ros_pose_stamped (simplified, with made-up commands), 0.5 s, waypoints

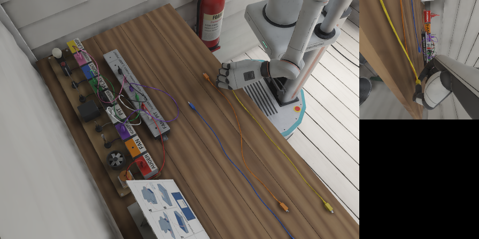R 403 165 31, 23 -73 -65, 97 21 11, 1, tips 24 49 154, 26 81 157, 9 62 96, -14 58 86, -31 57 78. Base. Camera 834 835 1119, -15 -44 -89, -94 34 0
pose: {position: {x: 0.4030, y: 0.1654, z: 0.0314}, orientation: {x: 0.588, y: 0.692, z: -0.224, w: 0.354}}
gripper: {position: 0.0012}
thumb: {thumb_x: 0.0239, thumb_y: 0.0490, thumb_z: 0.1543}
index: {index_x: 0.0257, index_y: 0.0811, index_z: 0.1567}
middle: {middle_x: 0.0093, middle_y: 0.0620, middle_z: 0.0956}
ring: {ring_x: -0.0144, ring_y: 0.0581, ring_z: 0.0855}
little: {little_x: -0.0308, little_y: 0.0574, little_z: 0.0775}
base: {forward: 0.0000, left: 0.0000, turn_left: 0.000}

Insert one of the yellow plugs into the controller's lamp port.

pose: {position: {x: 0.4326, y: 0.1783, z: 0.0532}, orientation: {x: 0.611, y: 0.693, z: -0.180, w: 0.337}}
gripper: {position: 0.0000}
thumb: {thumb_x: 0.0248, thumb_y: 0.0602, thumb_z: 0.1492}
index: {index_x: 0.0278, index_y: 0.0698, index_z: 0.1507}
middle: {middle_x: 0.0093, middle_y: 0.0625, middle_z: 0.0924}
ring: {ring_x: -0.0143, ring_y: 0.0592, ring_z: 0.0823}
little: {little_x: -0.0298, little_y: 0.0584, little_z: 0.0751}
base: {forward: 0.0001, left: 0.0003, turn_left: 0.000}
